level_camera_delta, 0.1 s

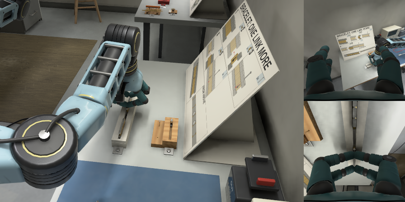R -52 490 641, 2 97 23, -100 0 10, 0, tips 19 -5 109, 19 6 109, -19 6 109, -19 -6 109. L -172 135 838, 89 30 -36, -41 15 -90, 112, tips 19 66 131, 19 -66 131, -19 -66 131, -19 66 131. Base. Camera 527, 2 60 80, 100 -3 0

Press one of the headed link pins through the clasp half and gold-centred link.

R500500500t500498500i500502500m500502500r500498500 L500500500500500500500 B500500500
